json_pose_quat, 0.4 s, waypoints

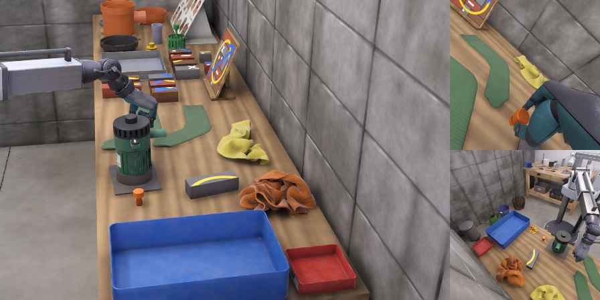R 673 477 109, -1 0 -100, 97 25 -1, 7, tips 15 27 122, 16 66 123, 7 33 70, -8 29 64, -17 31 56. Base. Camera 981 -1387 990, -2 89 -46, 100 3 1
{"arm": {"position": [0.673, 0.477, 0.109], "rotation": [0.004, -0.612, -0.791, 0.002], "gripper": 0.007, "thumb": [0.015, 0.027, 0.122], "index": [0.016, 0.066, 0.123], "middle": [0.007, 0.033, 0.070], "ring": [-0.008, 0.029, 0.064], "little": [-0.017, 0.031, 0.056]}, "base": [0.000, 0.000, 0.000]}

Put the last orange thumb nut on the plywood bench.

{"arm": {"position": [0.673, 0.478, 0.060], "rotation": [0.004, -0.705, -0.709, 0.005], "gripper": 0.000, "thumb": [0.018, 0.048, 0.115], "index": [0.018, 0.045, 0.118], "middle": [0.007, 0.033, 0.069], "ring": [-0.008, 0.029, 0.063], "little": [-0.017, 0.031, 0.057]}}
